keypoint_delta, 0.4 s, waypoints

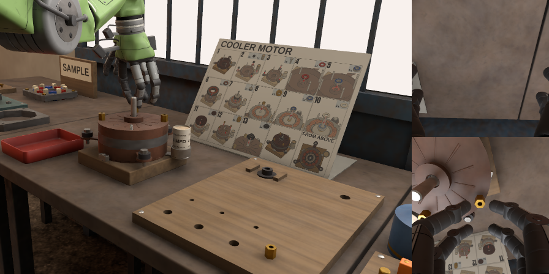R -138 191 880, 14 99 10, -58 0 82, 22, tips 19 -19 147, 18 19 146, -18 19 147, -18 -19 147. L -206 182 1109, 1 100 0, -78 0 62, 126, tips 19 86 139, 18 -86 139, -18 -86 139, -18 86 139. Base. Camera 307, 2 30 95, 100 -6 0

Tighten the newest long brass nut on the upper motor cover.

R503501498489500552445500483t500500500i500500500m500500500r500500500 L500500500500500500500500500t500501500i500499500m500501500r500500500 B500500500
